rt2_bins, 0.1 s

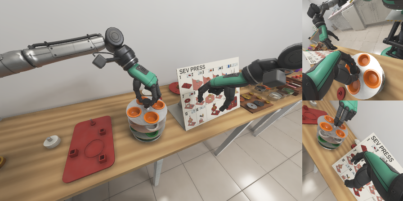R 446 -236 177, 0 0 -100, 70 72 0, 64, tips 15 8 125, 23 86 125, 6 86 126, -10 40 66, -22 39 59. L 452 19 185, 0 0 -100, 29 96 0, 28, tips 16 -25 125, 24 -69 126, 6 -69 126, -10 -43 56, -22 -42 51. Base. Head 0 32. Camera 148 0 438, 77 0 -64, 0 -100 0

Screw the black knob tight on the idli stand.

0 128 128 128 128 128 128 87 128 128 128 128 128 128 128 128 128 128 128 128 128 128 128 128 128 128 128 128 88 218 128 130 128 128 128 128 128 128 128 128 129 129 128 129 129 128 128 128 128 128
